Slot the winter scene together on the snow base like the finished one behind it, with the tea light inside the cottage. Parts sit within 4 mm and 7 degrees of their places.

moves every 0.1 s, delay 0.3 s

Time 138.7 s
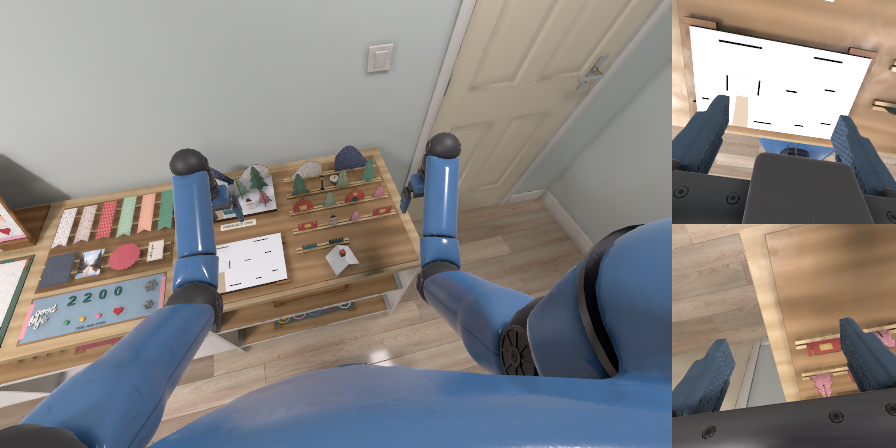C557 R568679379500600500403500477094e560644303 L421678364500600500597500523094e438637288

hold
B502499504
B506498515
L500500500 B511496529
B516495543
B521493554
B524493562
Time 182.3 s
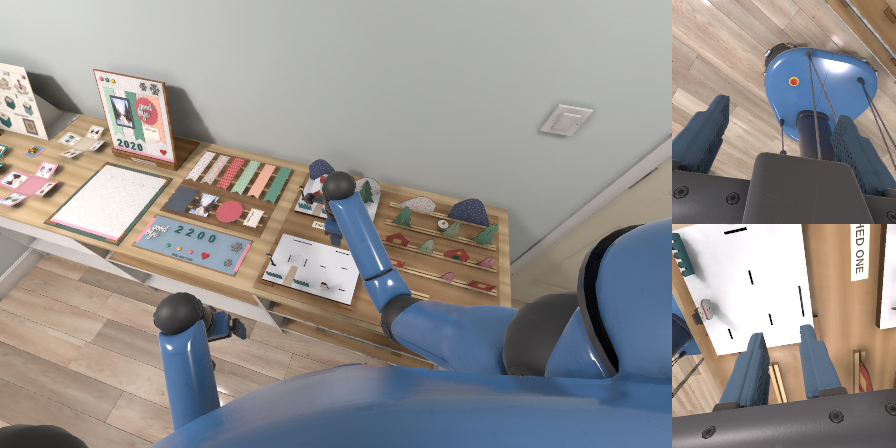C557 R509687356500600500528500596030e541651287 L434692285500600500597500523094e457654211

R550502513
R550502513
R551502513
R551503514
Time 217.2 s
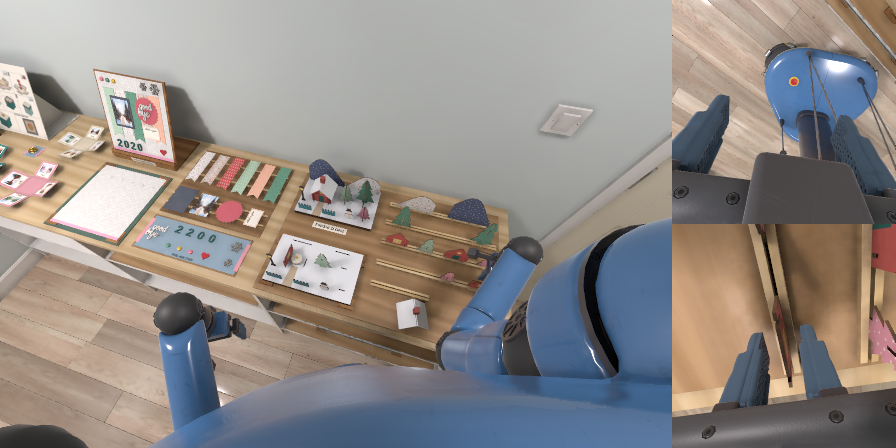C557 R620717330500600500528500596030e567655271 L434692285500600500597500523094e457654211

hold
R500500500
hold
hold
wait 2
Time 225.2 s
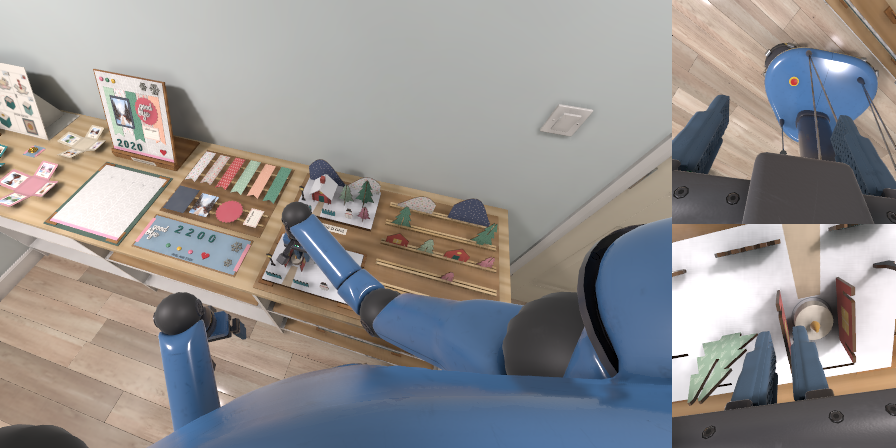C557 R479709351499600500405499531018e530647289 L434692285500600500597500523094e457654211

R535485510500519500500
R537492510500519500500
R536495510500519500500
R536498510499519499500
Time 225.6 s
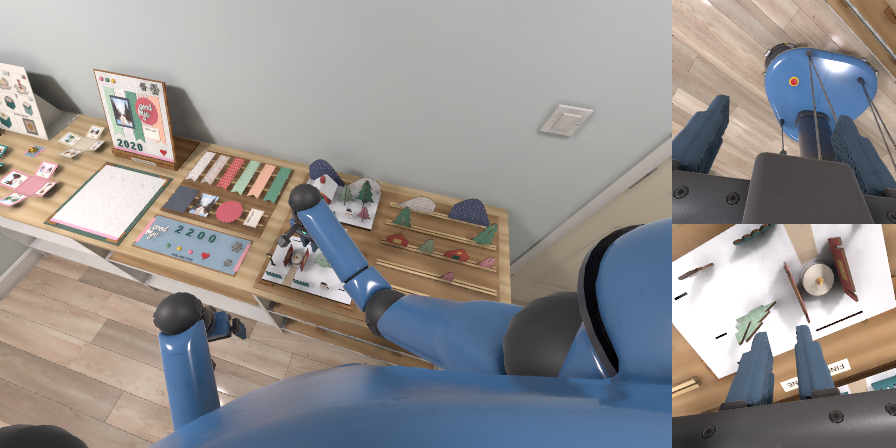C557 R487695354499600500417499555030e533648289 L434692285500600500597500523094e457654211

R535500510499518499500
R535501510500518499500
R535501510500519500500
R535502509500519500500
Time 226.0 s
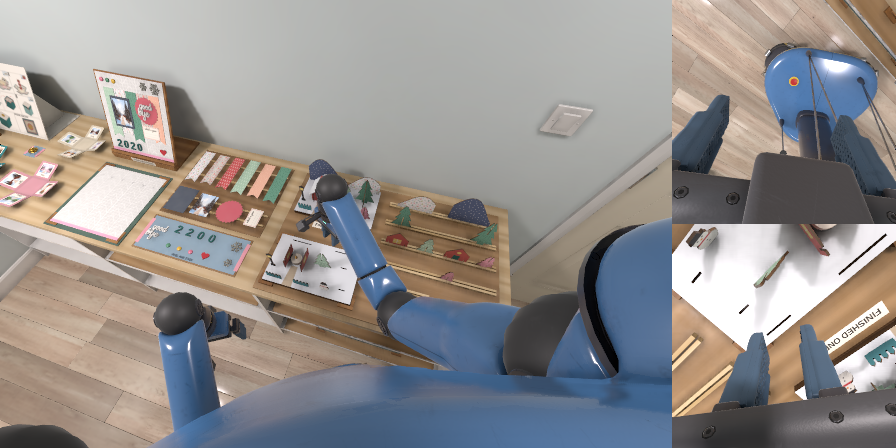C557 R503692358499600500436500577030e539650289 L434692285500600500597500523094e457654211

R535504509500519499500
R535504510500519499500
R535504510500518500500
R536504510501518500500
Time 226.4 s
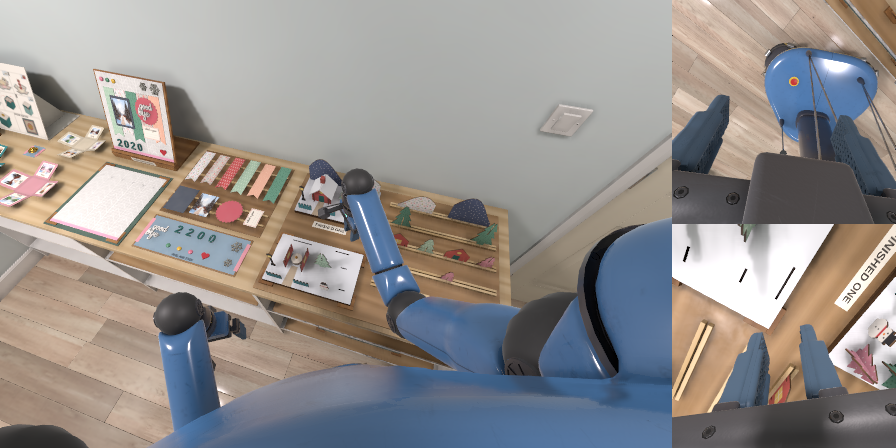C557 R519693363499600499460500592030e544650289 L434692285500600500597500523094e457654211

R537505510500519499500
R537506510500519499500
R538507511500519500500
R537509510500517500500
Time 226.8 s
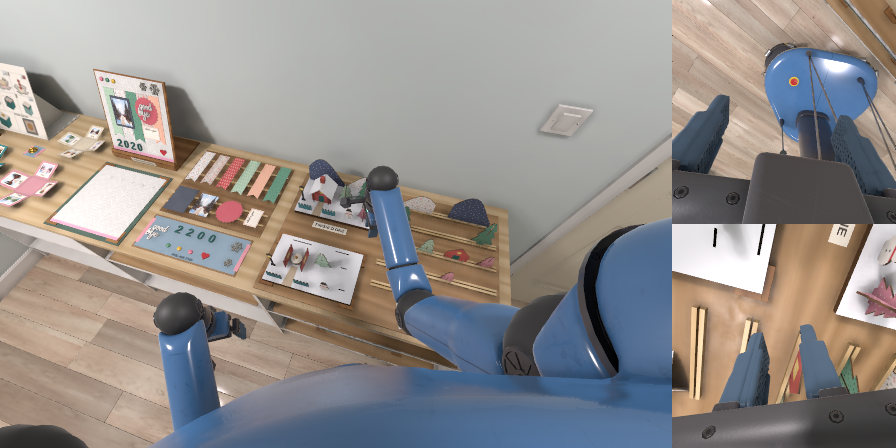C557 R534695367499600500488500599030e549650290 L434692285500600500597500523094e457654211

R533509509500515499500
R524509507500511499500
R514510504500507500500
R507507501501504500500
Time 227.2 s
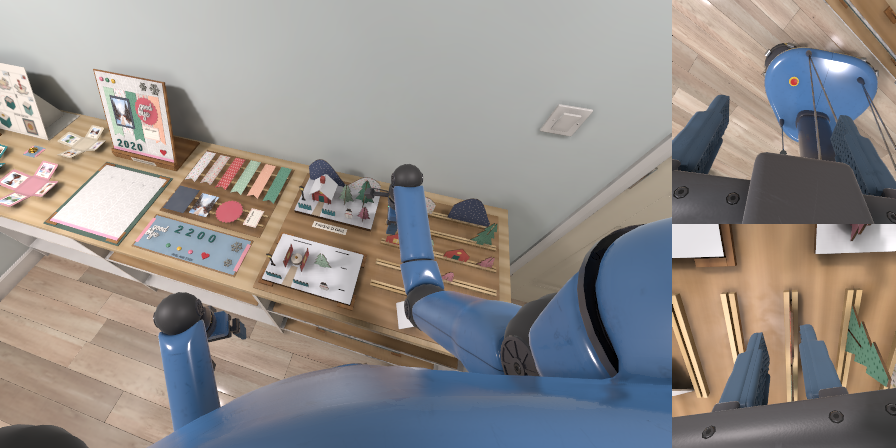C557 R551698372499600500516501599030e554649293 L434692285500600500597500523094e457654211

R502502500
hold
R499500500
hold
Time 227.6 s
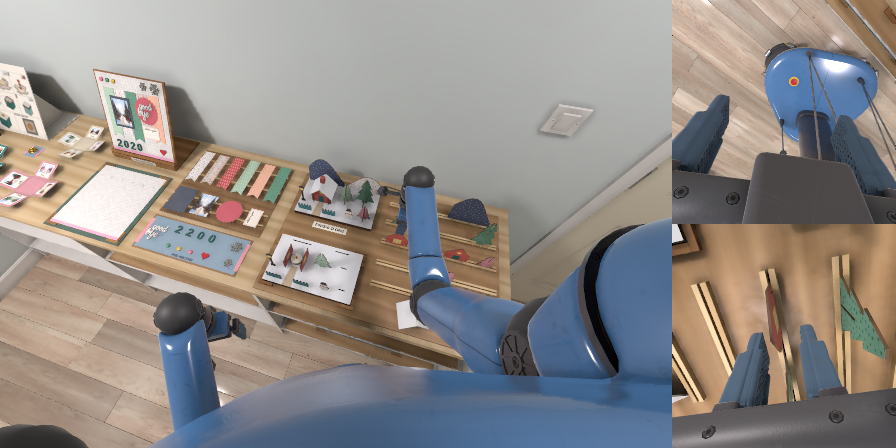C557 R558702374499600500528500596030e556649294 L434692285500600500597500523094e457654211

hold
hold
hold
R499499500
hold
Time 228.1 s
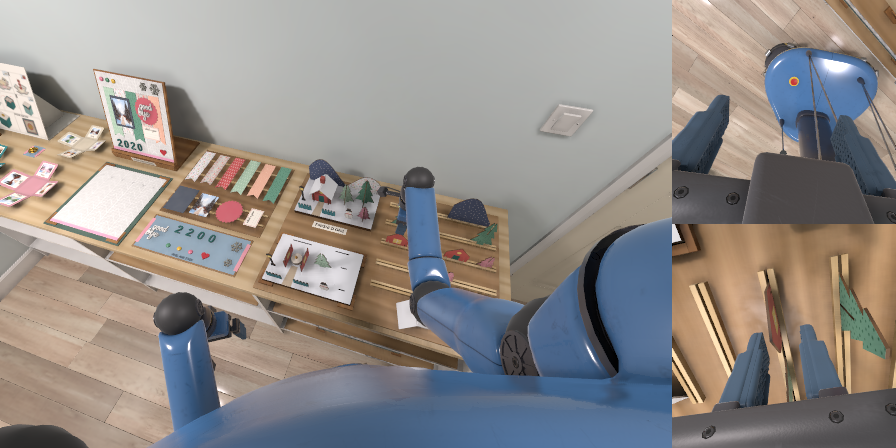C557 R558702374499600500528500596030e556649294 L434692285500600500597500523094e457654211

hold
hold
R500504493
R500510488499501499500
R500517491
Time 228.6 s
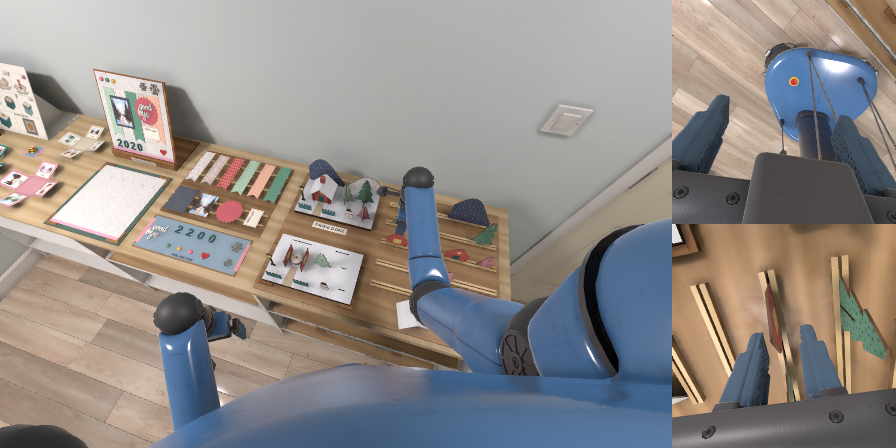C557 R558702374499600500528500596030e556649294 L434692285500600500597500523094e457654211

R500521497500500500500
R500520499
R500514500
R500507500
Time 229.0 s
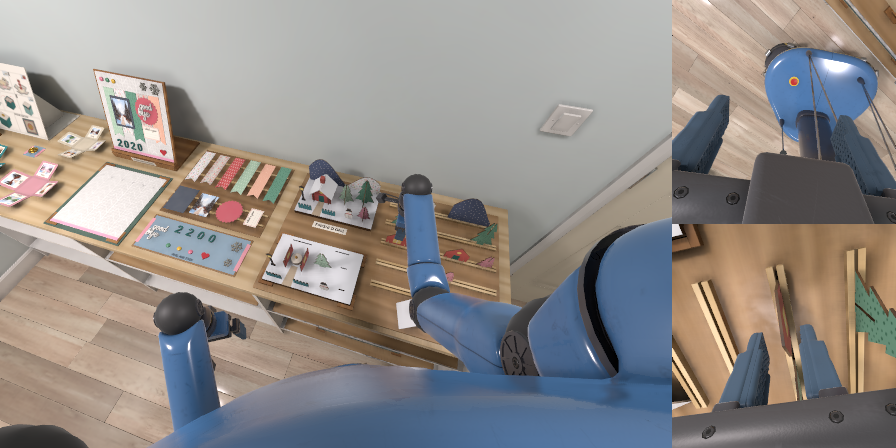C557 R558708371500600499529500596030e556650292 L434692285500600500597500523094e457654211

R500502500
hold
R500499500500500500470
hold
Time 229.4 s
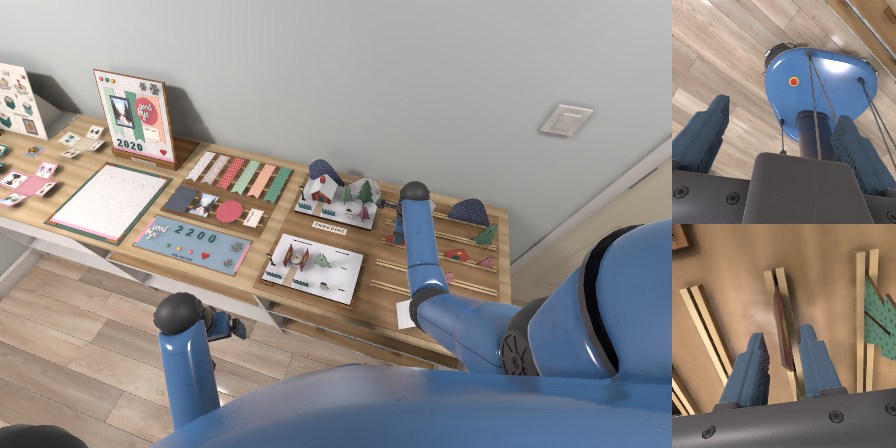C557 R558713371500600499529501596030e556650291 L434692285500600500597500523094e457654211

hold
hold
hold
hold
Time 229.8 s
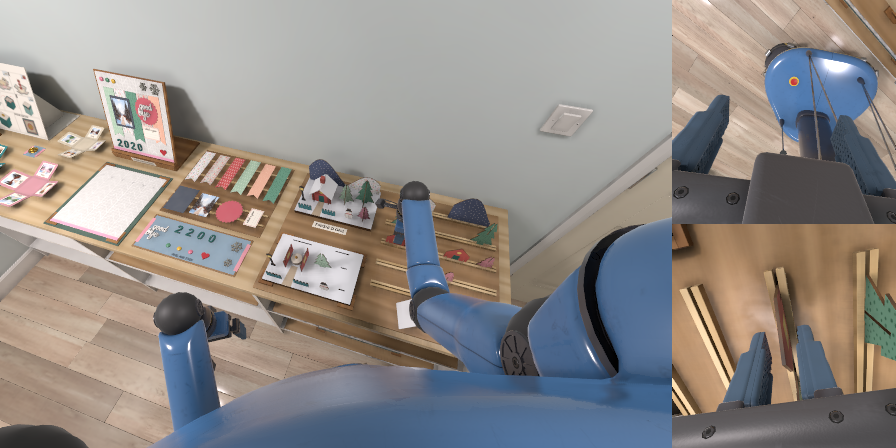C557 R558713371500600499529501596018e556650291 L434692285500600500597500523094e457654211

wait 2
R499488500
R497476499
R485470498500500500500
R472470496
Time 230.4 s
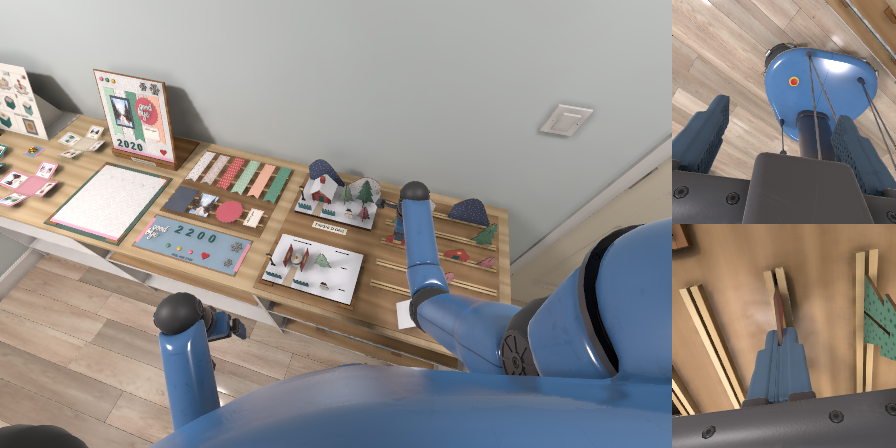C557 R558713371500600500529500596002e556650291 L434692285500600500597500523094e457654211

R460473495
R452476494
R449479495
R448482494
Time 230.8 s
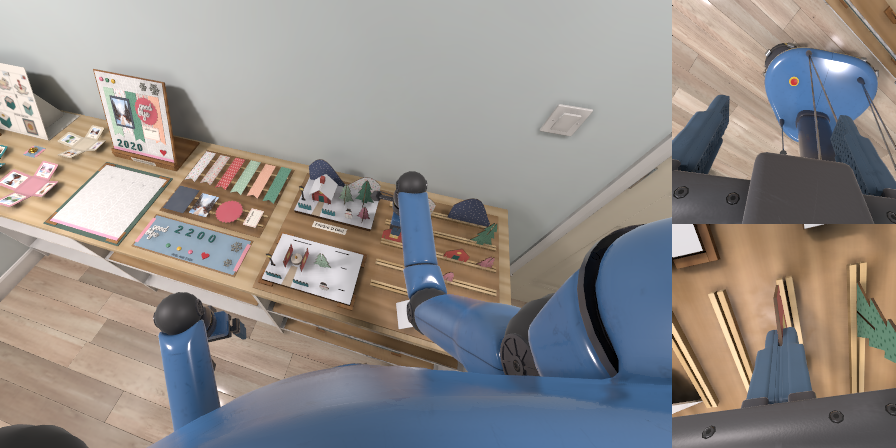C557 R551701370500600500529500596002e554650291 L434692285500600500597500523094e457654211

R447485493
R447488494
R446491494
R445494493
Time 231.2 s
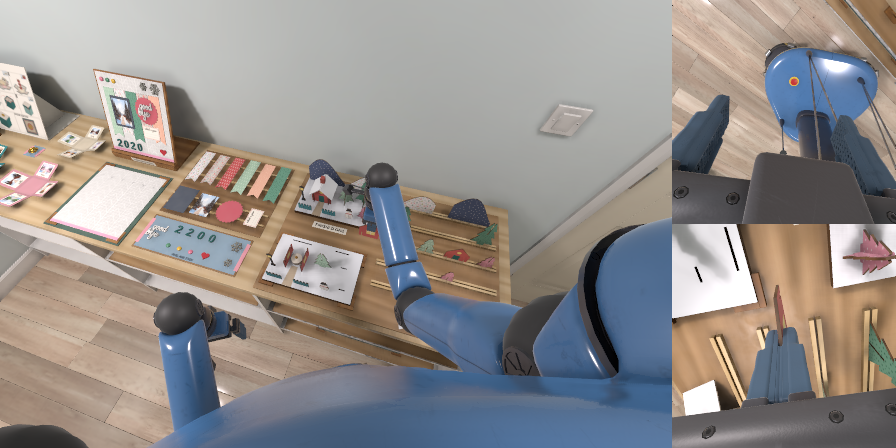C557 R530692367501600500529500596002e547650291 L434692285500600500597500523094e457654211

R445497493
R446500494
R448505494
R452509494
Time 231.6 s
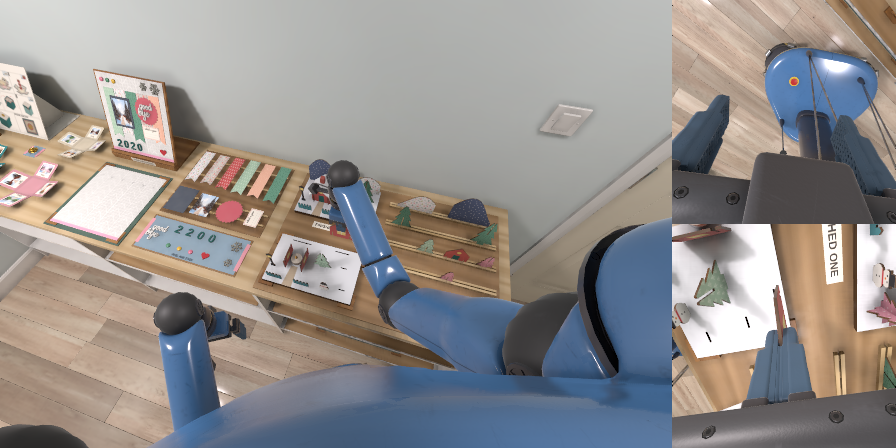C557 R506688364501600500529500596002e538647294 L434692285500600500597500523094e457654211

R461512495
R470513497
R482512498
R492510499
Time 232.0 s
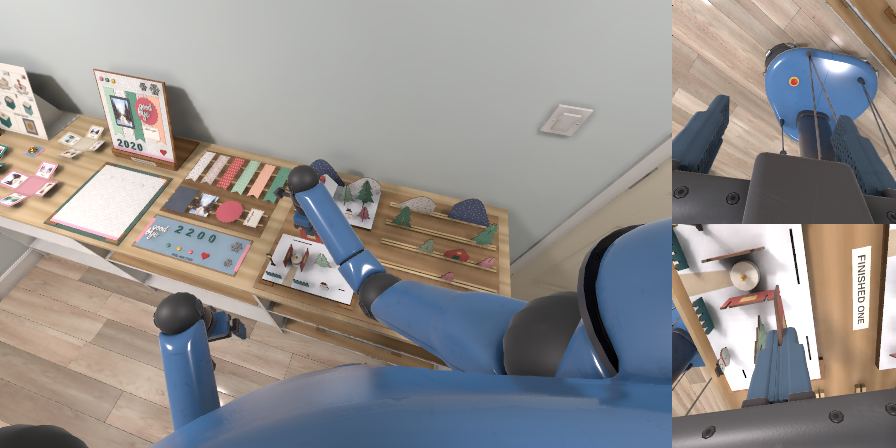C557 R483690361501600500529500596002e528643297 L434692285500600500597500523094e457654211

R497506499
hold
hold
R500503499
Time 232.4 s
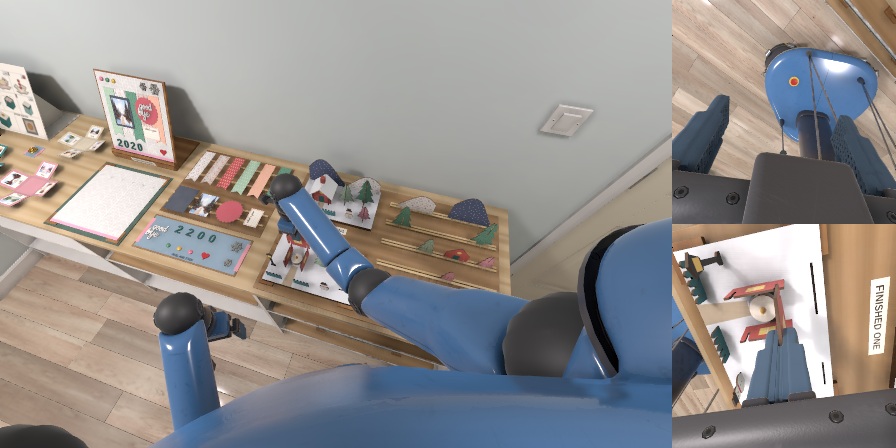C557 R474695360500600500529500596002e523641298 L434692285500600500597500523094e457654211

R500507499
R500511499
R500514499
R501521499
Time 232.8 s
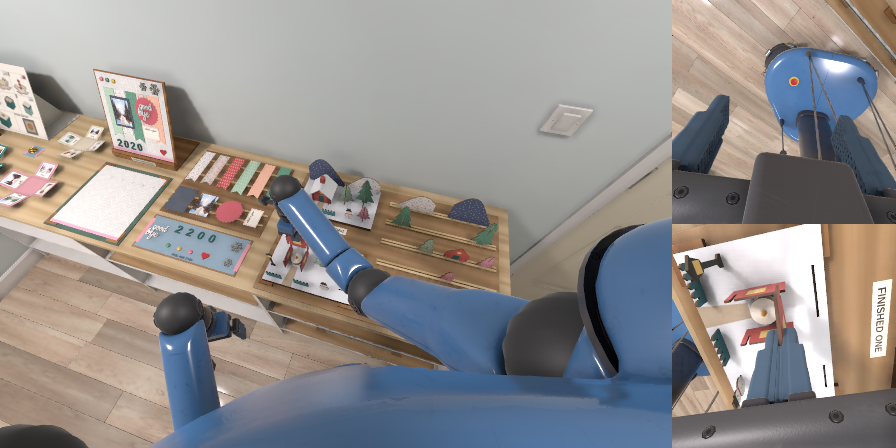C557 R473696360500600500529500596002e523641298 L434692285500600500597500523094e457654211

R501526500
R500521500
R500511500
R500504500
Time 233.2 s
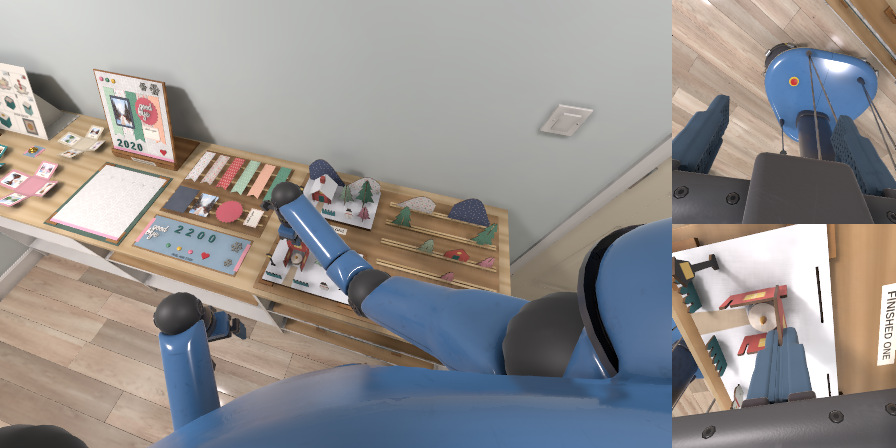C557 R473703359500600500529500596002e523641297 L434692285500600500597500523094e457654211

hold
hold
hold
R500501500500500500516
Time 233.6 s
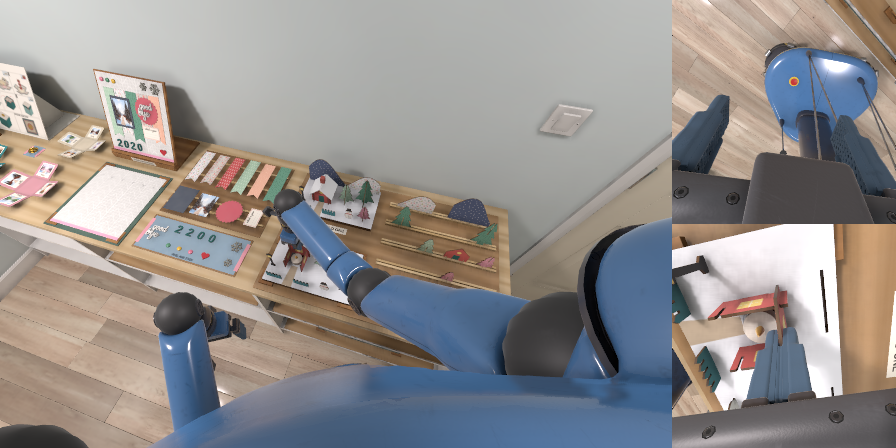C557 R473709360500600500529500596002e523641298 L434692285500600500597500523094e457654211

hold
hold
hold
hold
hold
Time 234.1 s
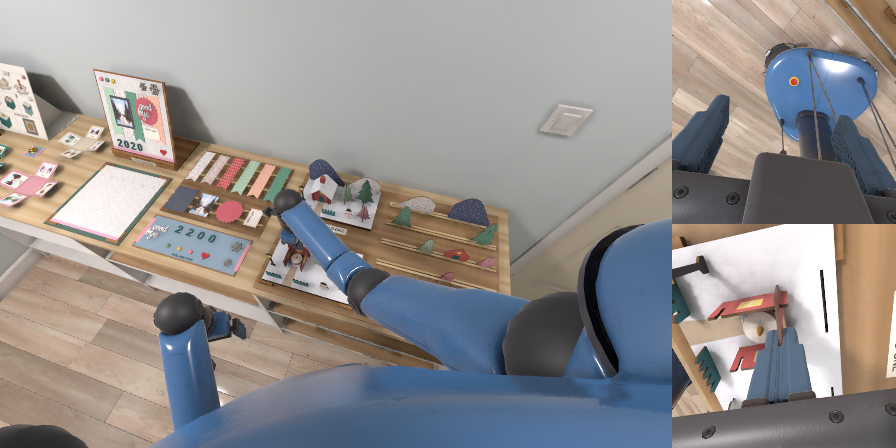C557 R473709360500600500529500596002e523641298 L434692285500600500597500523094e457654211

R500494500
R500483500
R503473500
R509468500
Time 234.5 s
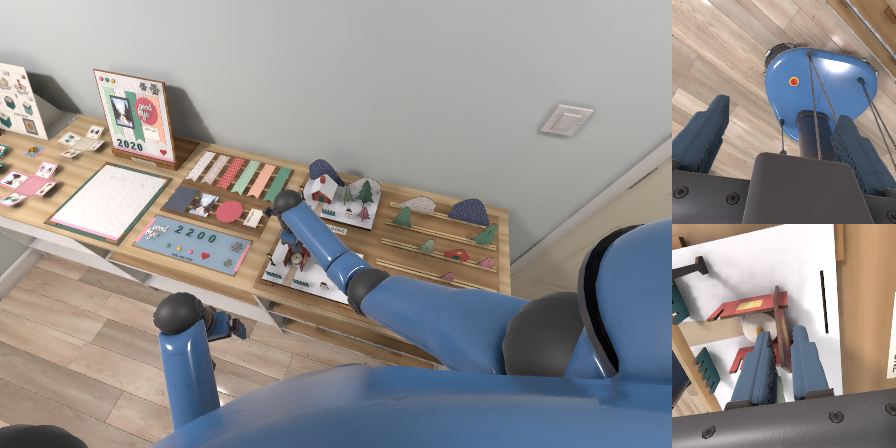C557 R474709359500600500529500596018e523641298 L434692285500600500597500523094e457654211

R520469500500500499512
R532475500
R543482499
R550488499
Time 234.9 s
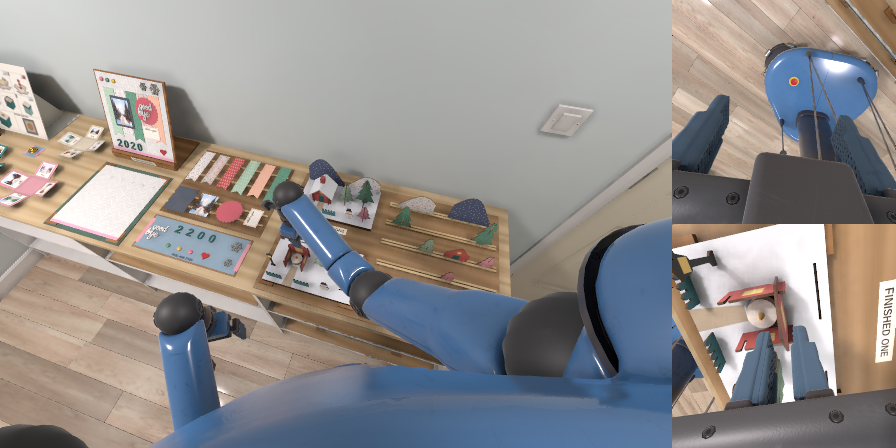C557 R475699360500600500529500596018e524642297 L434692285500600500597500523094e457654211

R552493499
R552496500
R553498500
R553500500500499500500
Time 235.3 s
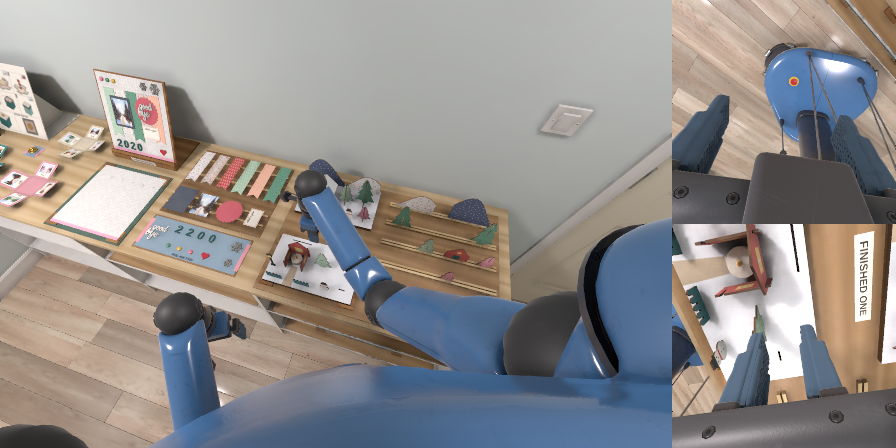C557 R492690360500600500529500596030e533647293 L434692285500600500597500523094e457654211

R552502499
R552503499
R552504500
R552504500
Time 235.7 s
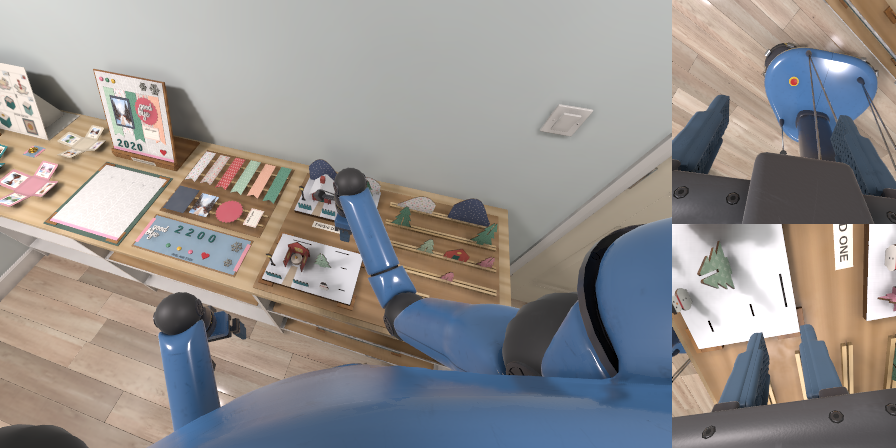C557 R516689360500600500528500596030e543651288 L434692285500600500597500523094e457654211

R552504500
R552504500
R552505499
R552506499
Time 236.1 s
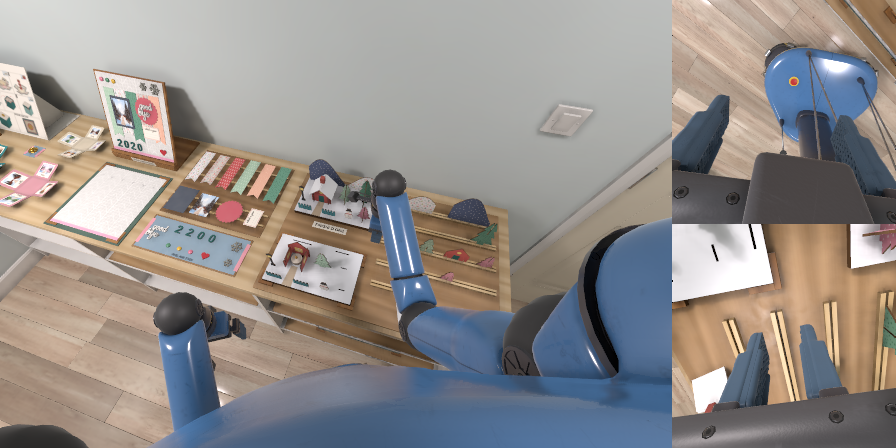C557 R539690360500600500528500596030e551653284 L434692285500600500597500523094e457654211

R552506500
R551506500
R551506500
R552506500
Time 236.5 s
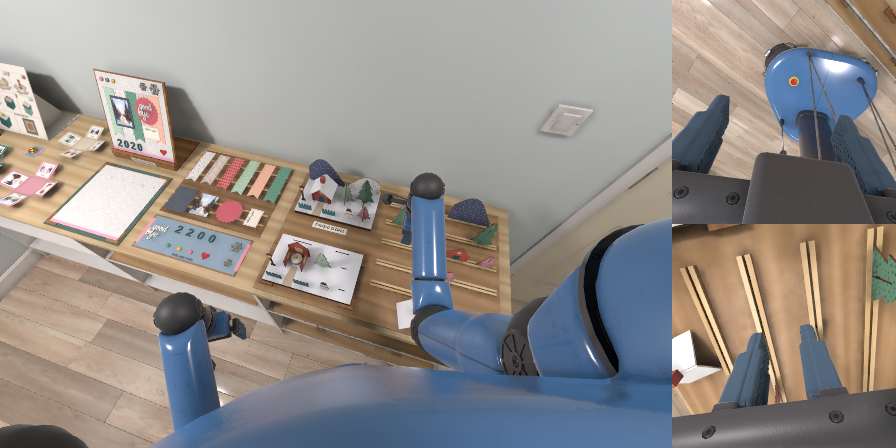C557 R562693359500600500528500596030e557653282 L434692285500600500597500523094e457654211

R550506500
R547507500
R541508499
R533508500
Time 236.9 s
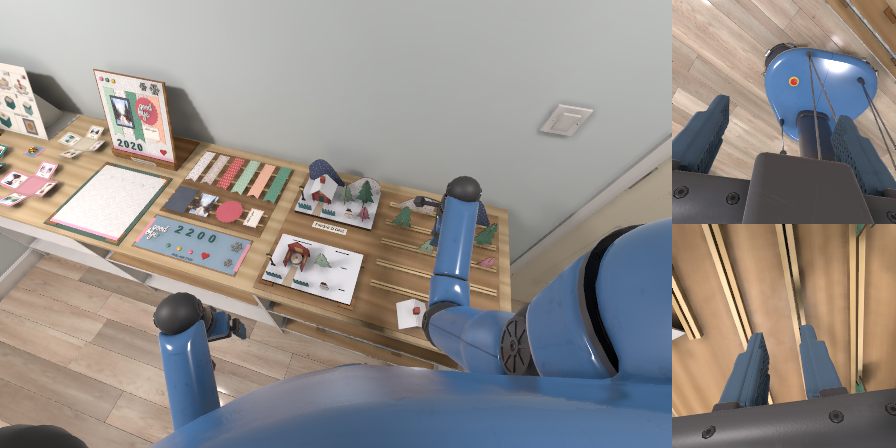C557 R585696360500600500528500596030e563652284 L434692285500600500597500523094e457654211

R523507500
R514507500
R507506500
R502502500
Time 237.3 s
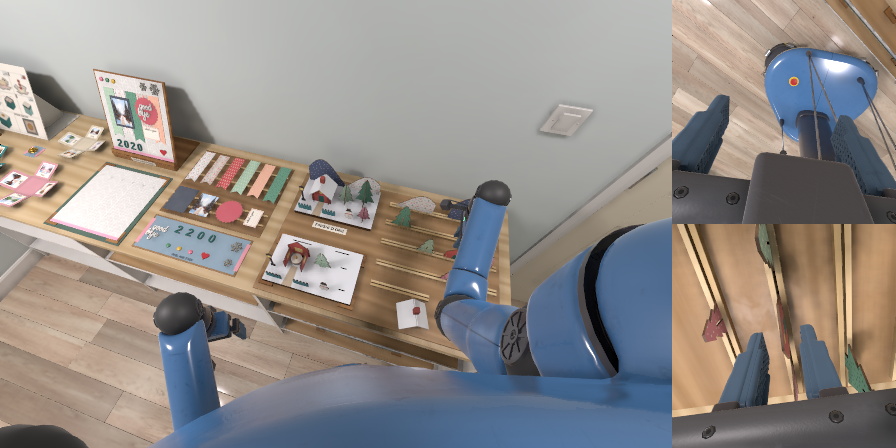C557 R603699360500600500528500596030e569650288 L434692285500600500597500523094e457654211

hold
hold
hold
R499505494500501500500
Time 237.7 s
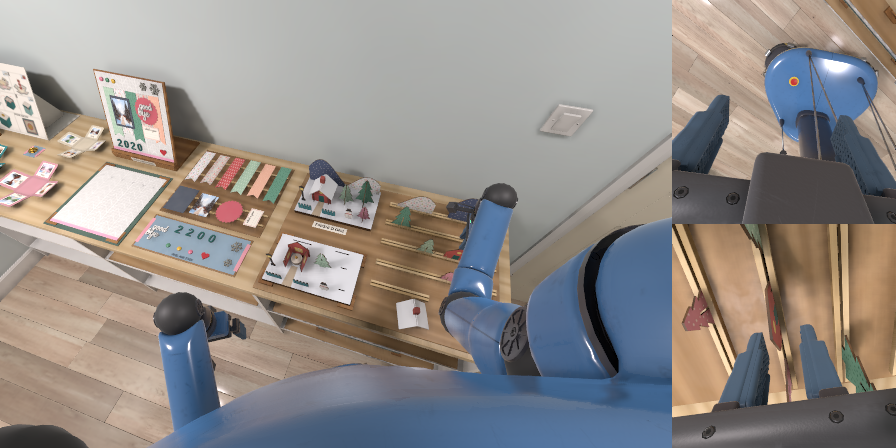C557 R607702360500600500528500596030e571650289 L434692285500600500597500523094e457654211

R499512489
R499519492
R499522497
R500519500
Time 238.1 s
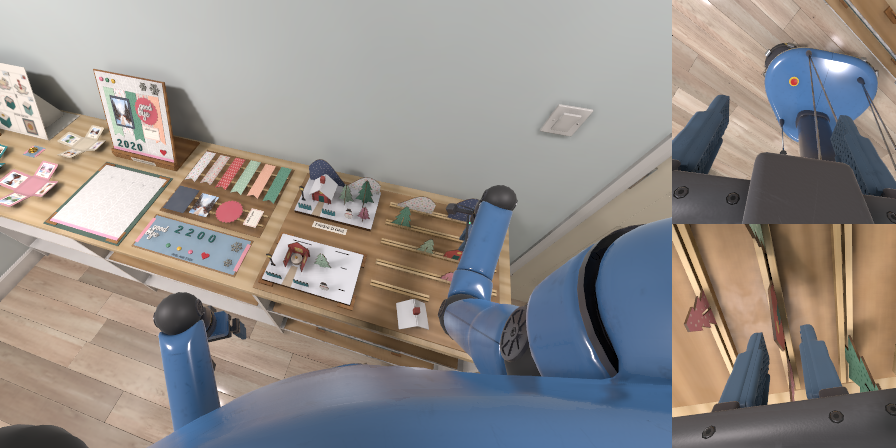C557 R606703358500600500529500596030e571650288 L434692285500600500597500523094e457654211

R500514500
R500507500
hold
R500500500
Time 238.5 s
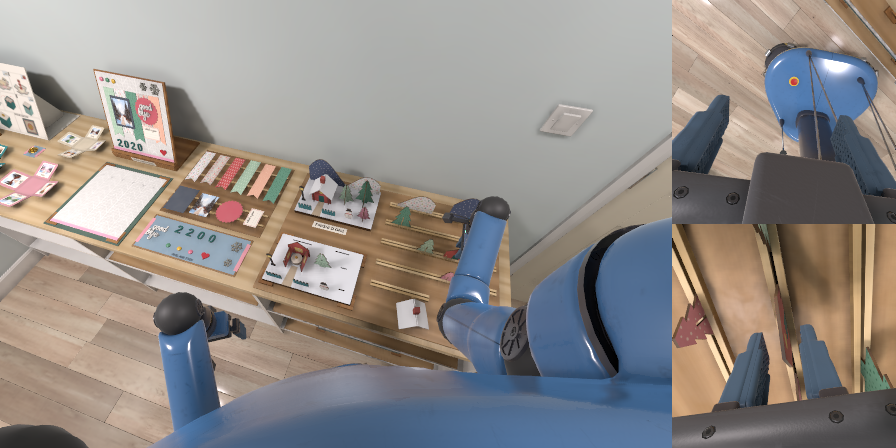C557 R606712357500600500529500596030e570651286 L434692285500600500597500523094e457654211

R500500500500500501470
hold
R500499500500500500500
hold
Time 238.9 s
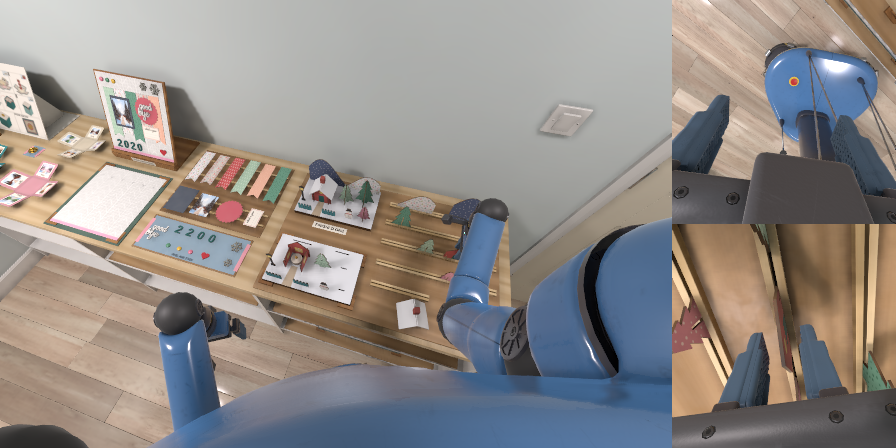C557 R606713357500600500529500596030e570651286 L434692285500600500597500523094e457654211

hold
hold
hold
hold
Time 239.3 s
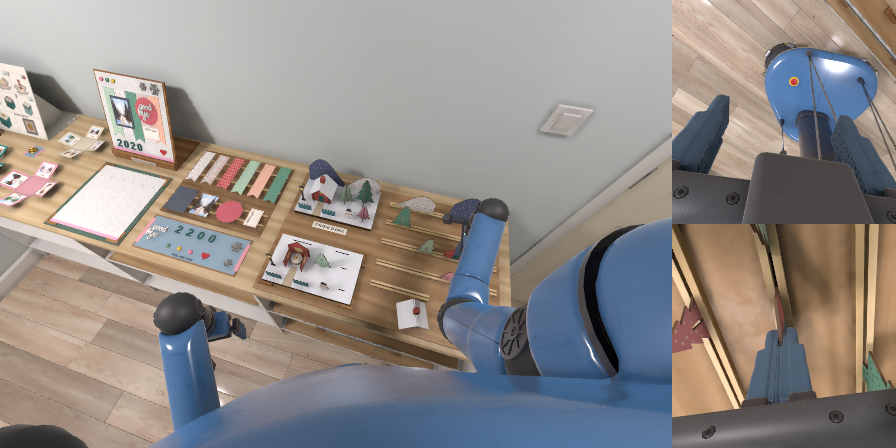C557 R606713357500600500529500596002e570651286 L434692285500600500597500523094e457654211

R500488500
R498477499
R490471498
R479470497
R466474494
R456480492
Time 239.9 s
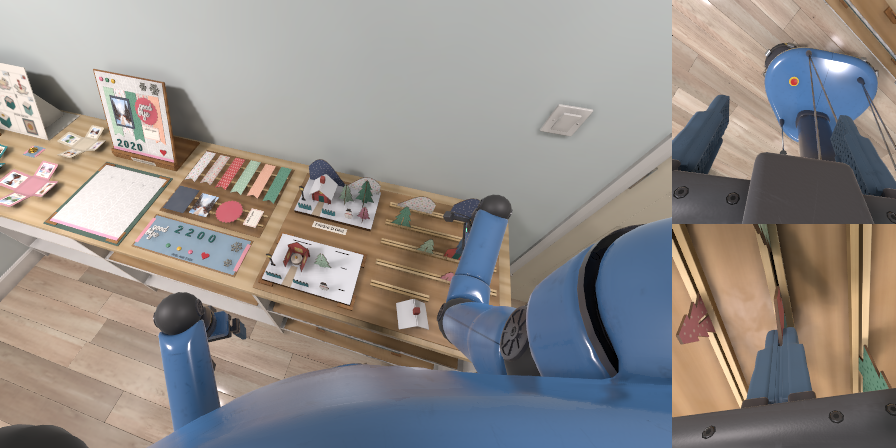C557 R606708356500600500529500596002e570651285 L434692285500600500597500523094e457654211

R450486489
R449489488
R449492488
R448493488501500500500
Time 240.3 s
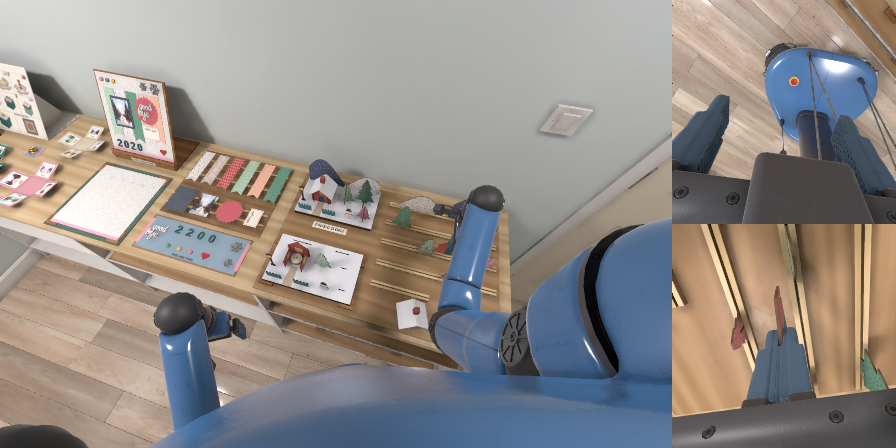C557 R592696354500600500529500596002e564653281 L434692285500600500597500523094e457654211

R447495488
R448496489501500501500
R448497489
R447498490501500501500
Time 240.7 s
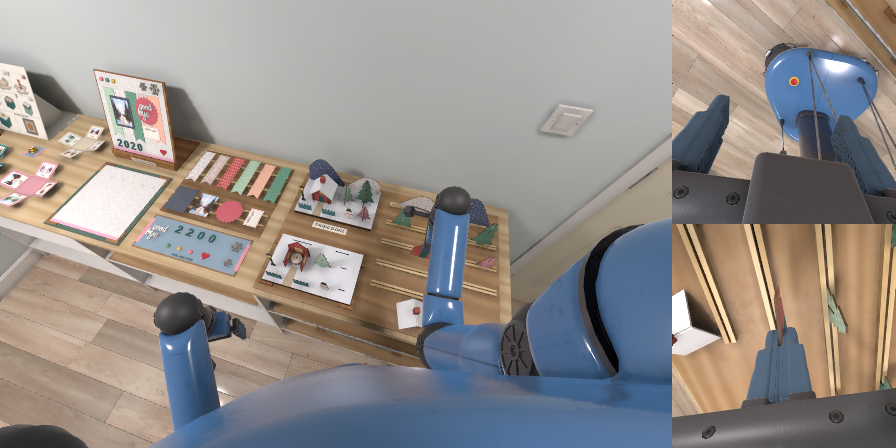C557 R570692349501600501529499596002e557656273 L434692285500600500597500523094e457654211

R447498491
R447498492500500502500
R446499492
R446500494
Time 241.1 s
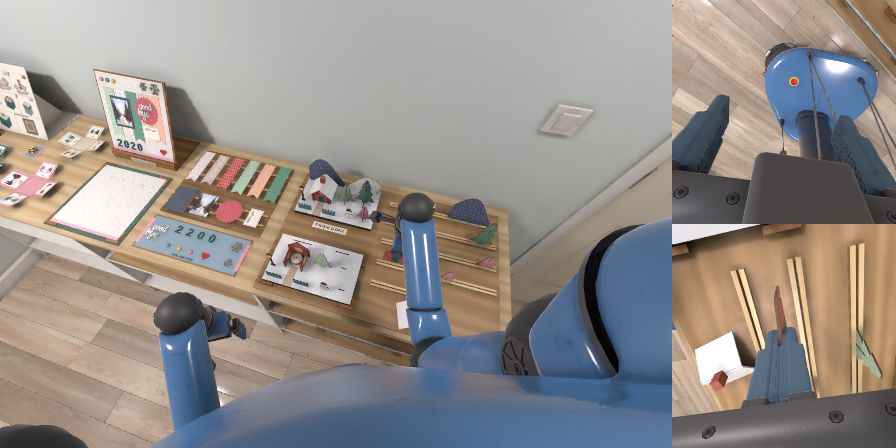C557 R547691344501600502529497596002e554656267 L434692285500600500597500523094e457654211

R446500496
R445500499499500501500
R445501501
R446501502499500500500
